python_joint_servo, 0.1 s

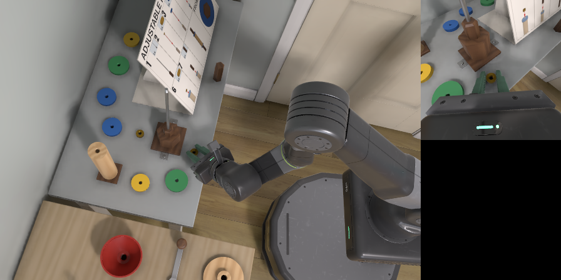R joints 10 63 105 -137 41 -11, 615 -148 16, 54 -54 -64, -71 -71 0, 22. Torso joints 413. Camera 634 228 1132, -5 -35 -94, -99 -7 8
arm.servo_j([0.172, 1.098, 1.829, -2.392, 0.707, -0.191])
arm.gripper.move(0.022)
torso.move(0.413)

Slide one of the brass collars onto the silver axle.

arm.servo_j([0.171, 1.088, 1.831, -2.385, 0.701, -0.199])
arm.gripper.move(0.000)
